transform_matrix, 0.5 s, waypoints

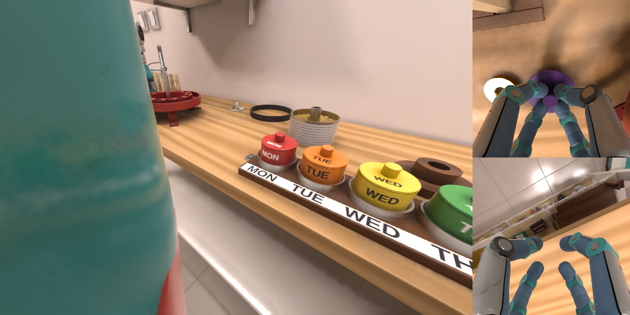R 283 -682 131, 0 1 -100, 79 62 1, 29, tips 0 -22 123, 21 0 123, 0 21 123, -21 0 123. L 165 833 21, -1 0 -100, 84 -55 0, 12, tips 0 13 123, 14 0 124, 0 -13 124, -11 0 124. Base. Head 60 31. Camera 122 77 176, 43 74 -52, 86 -51 0
right matrix: -0.618 0.786 0.002 0.283 0.786 0.618 0.013 -0.682 0.009 0.010 -1.000 0.131; gripper: 0.029; thumb: 0.000 -0.022 0.123; index: 0.021 0.000 0.123; middle: 0.000 0.021 0.123; ring: -0.021 0.000 0.123
left matrix: 0.546 0.838 -0.005 0.165 0.838 -0.546 -0.001 0.833 -0.004 -0.003 -1.000 0.021; gripper: 0.012; thumb: 0.000 0.013 0.123; index: 0.014 0.000 0.124; middle: 0.000 -0.013 0.124; ring: -0.011 0.000 0.124
base: 0.000 0.000 0.000
head: 1.041 0.548

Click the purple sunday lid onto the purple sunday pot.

right matrix: -0.618 0.786 0.002 0.283 0.786 0.618 0.013 -0.682 0.009 0.009 -1.000 0.132; thumb: 0.000 -0.021 0.122; ring: -0.022 0.000 0.123
left matrix: 0.545 0.838 -0.004 0.165 0.838 -0.545 -0.001 0.833 -0.003 -0.003 -1.000 0.047; gripper: 0.000; thumb: 0.000 -0.010 0.109; index: -0.017 0.000 0.101; middle: 0.000 0.016 0.101; ring: 0.020 0.000 0.100
